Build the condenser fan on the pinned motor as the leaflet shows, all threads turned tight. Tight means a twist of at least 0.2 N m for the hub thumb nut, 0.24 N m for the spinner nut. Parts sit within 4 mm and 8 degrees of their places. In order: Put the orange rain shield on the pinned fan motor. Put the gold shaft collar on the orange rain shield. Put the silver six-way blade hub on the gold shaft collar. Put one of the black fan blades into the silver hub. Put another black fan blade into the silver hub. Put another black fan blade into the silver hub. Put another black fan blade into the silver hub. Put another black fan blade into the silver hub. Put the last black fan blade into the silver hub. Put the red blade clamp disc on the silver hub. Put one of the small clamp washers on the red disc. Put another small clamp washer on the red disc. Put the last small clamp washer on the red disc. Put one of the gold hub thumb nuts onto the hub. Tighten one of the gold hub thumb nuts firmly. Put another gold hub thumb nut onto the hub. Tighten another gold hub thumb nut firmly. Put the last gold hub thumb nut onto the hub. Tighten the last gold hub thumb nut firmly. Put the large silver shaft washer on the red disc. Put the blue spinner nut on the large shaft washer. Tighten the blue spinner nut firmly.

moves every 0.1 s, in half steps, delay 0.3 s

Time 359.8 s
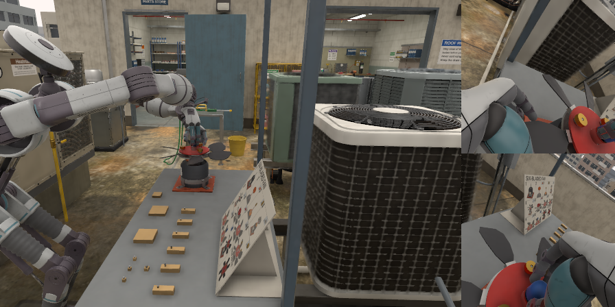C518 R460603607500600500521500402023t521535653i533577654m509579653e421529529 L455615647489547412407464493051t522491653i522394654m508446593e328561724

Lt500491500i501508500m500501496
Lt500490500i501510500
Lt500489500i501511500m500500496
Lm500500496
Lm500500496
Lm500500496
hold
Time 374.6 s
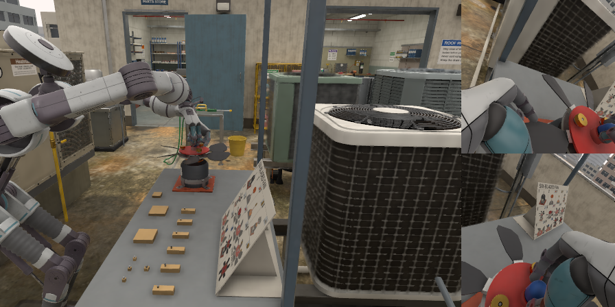C518 R459604607501600500536500407025t521534654i534579655m509580655e421528526 L459615647479547414407464503046t522487653i521399655m508444579e337561722

R498500500500376500500t499497499i500504500m500504500e500472390
R500502498502374502500t499498500
R498502498502378500500t499500500i500502500m500503500e499504372
R498502498502382500500t500501500
R498500500502390500500i500501501e496528385
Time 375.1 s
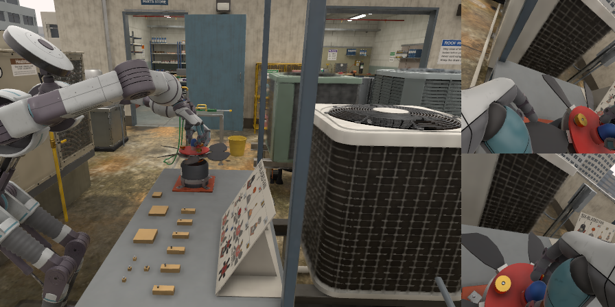C518 R460604607500600499586499448033t522530653i534583654m509583654e422523511 L460615647479547414407464503045t522487653i521399655m508444579e337561722

R498500498502398502500t500501500
R500500498504406502500e496538419
R500502498504414502500
R502500500504422502500
R500500500502426502500e504544472
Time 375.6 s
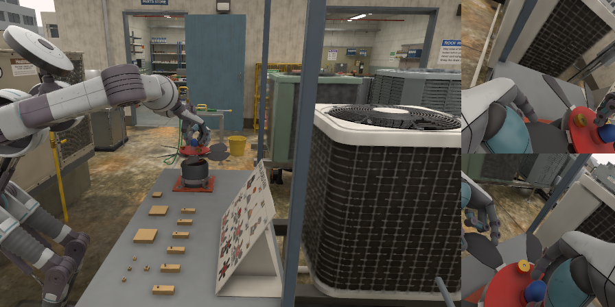C518 R459604606501600498590500543036t521530653i534586655m509586654e422527483 L460615647479547414407464503045t522487653i521399655m508444579e337561722

R502502500502428502500
R502500500502428502500e515592489 Le500502500
R502502500502428502500e520628503
R502502500502426502500e520646526
R502500502502418502500e518648555
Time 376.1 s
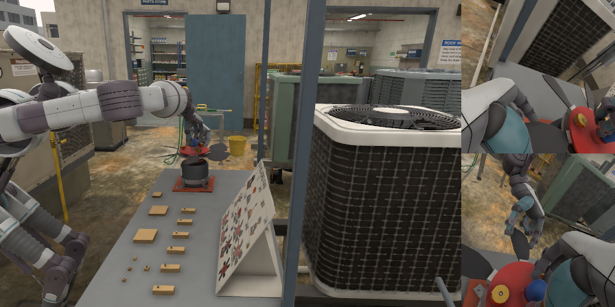C518 R459604606501600498547501588035t522530653i534586655m509586654e422537473 L460615647479547414407464503045t522487653i521399655m508444579e337561722

R500504500500410502500e516618579
R500504502500400502500
R500500502500394502500i500498500m500499500
R498500504498386502500t500504500i500495500m500496500e511492629
R498500504498380502500i500494500m500495500
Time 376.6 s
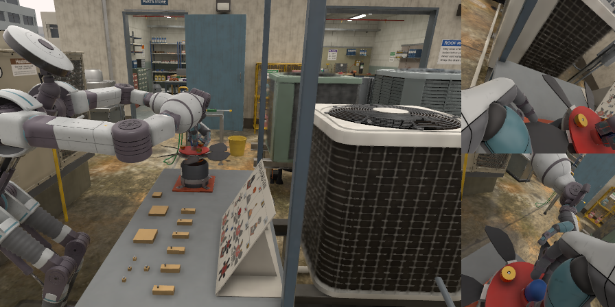C518 R460604606501600500474500597035t522530653i534586655m509586654e427570481 L460616647479547414407464503045t522487653i521399655m508444579e337561722

R498500506498386500500t500504500i500499499m500495500e501446626
R498502504496402500500t500504500i499500499m500501500e497416602
R500496500496436500500t499500500i499498500m500499500e495418566
Rt500504499i499495500m500497499
Rt500509498i500493499m499494498
